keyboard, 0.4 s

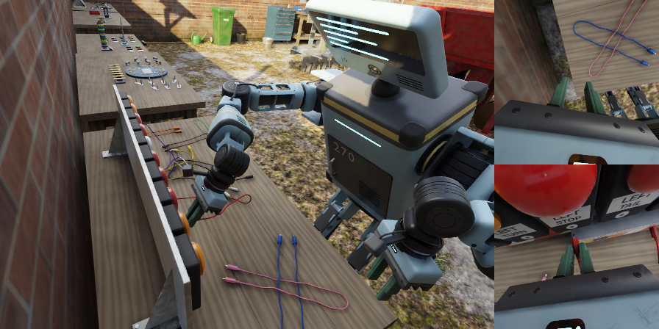R -109 552 509, -50 83 -26, -46 -1 89, 12. L 297 458 287, -8 100 -1, -5 1 100, 32. Base. Camera 686, 5 57 82, 100 -9 0

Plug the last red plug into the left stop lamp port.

R> a15 s8 x12
